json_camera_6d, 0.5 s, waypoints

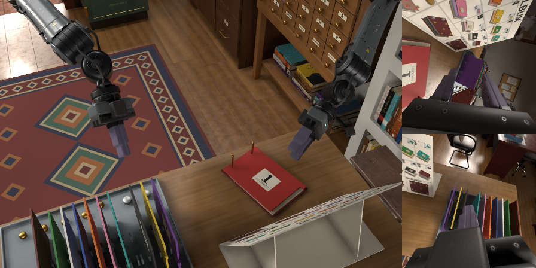R -182 41 984, 30 95 -2, -74 22 -64, 0. L 257 47 1144, -62 78 -13, -29 -38 -88, 50. Base. Camera 1081, -2 -68 -73
{"right": {"position": [-0.182, 0.041, 0.984], "rotation": [0.608, -0.204, -0.768, -0.736, 0.220, -0.641], "gripper": 0.000}, "left": {"position": [0.257, 0.047, 1.144], "rotation": [0.733, 0.502, -0.459, -0.290, -0.380, -0.879], "gripper": 0.050}, "base": [0.000, 0.000, 0.000]}

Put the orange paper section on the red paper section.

{"right": {"position": [-0.207, 0.059, 1.006], "rotation": [0.547, -0.184, -0.817, -0.782, 0.238, -0.577], "gripper": 0.017}, "left": {"position": [0.242, 0.045, 1.118], "rotation": [0.757, 0.508, -0.411, -0.283, -0.312, -0.907], "gripper": 0.050}, "base": [0.000, 0.000, 0.000]}
